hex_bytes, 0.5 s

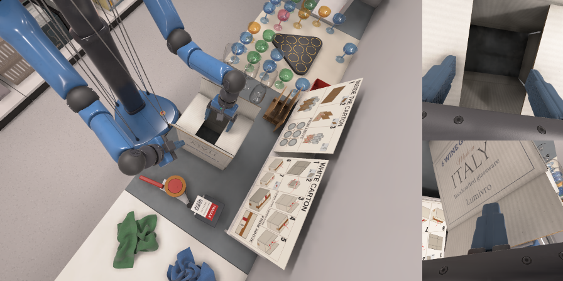R -64 734 231, 54 69 48, -50 -20 84, 0. L 86 772 344, -15 96 -23, -86 -1 51, 94. Base. Camera 1105, 7 94 32, 100 -7 0

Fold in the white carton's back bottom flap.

5F66AE8486A07149A5FF3800800800800800800000800800800
